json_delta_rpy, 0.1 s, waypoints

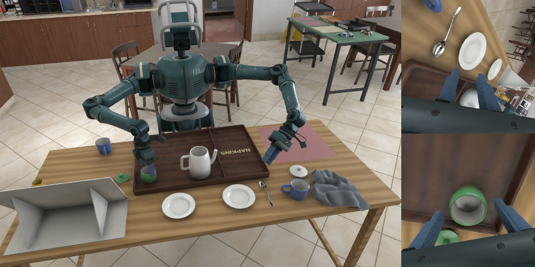R 496 -225 75, 1 1 -100, 91 42 2, 86. L 618 277 134, 30 -64 -71, 31 -64 71, 30. Base. Camera 1436 -107 863, -82 11 -56, 16 99 -4

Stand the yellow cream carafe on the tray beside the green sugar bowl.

{"right": {"position": {"x": -3.0, "y": -8.0, "z": 27.5}, "rotation": {"roll": 0.0, "pitch": 0.1, "yaw": 0.0}}, "left": {"rotation": {"roll": 0.4, "pitch": -0.2, "yaw": -0.2}}, "base": {"forward": 0.8, "left": -0.2, "turn_left": 0.0}}
